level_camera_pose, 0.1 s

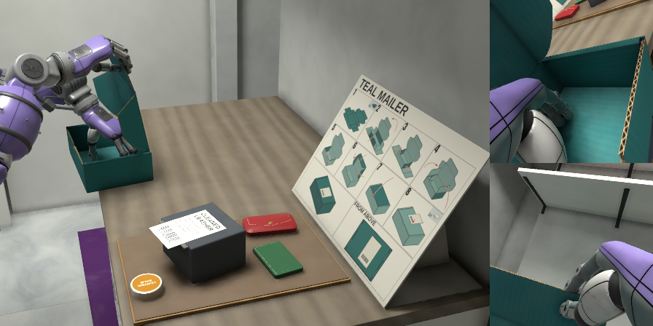R -279 367 1237, 45 59 67, 60 -75 27, 0, tips 17 44 123, 23 58 126, 5 54 125, -13 52 122. L -327 616 1260, 1 100 0, -93 0 36, 77, tips 15 -1 124, 21 -93 125, 4 -92 124, -12 -95 122. Base. Camera 633, 0 44 90, 100 0 0
R430592559545559567560425527000t500500500i500500500m500500500r500500500 L418654565501600500407500536077t500500500i500500500m500500500r500500500 B500500500

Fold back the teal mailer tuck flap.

R429596559552548570549415522000t500523488i497480491m500490495r501495498 L418657565500600500407500536078t501500500m500499500
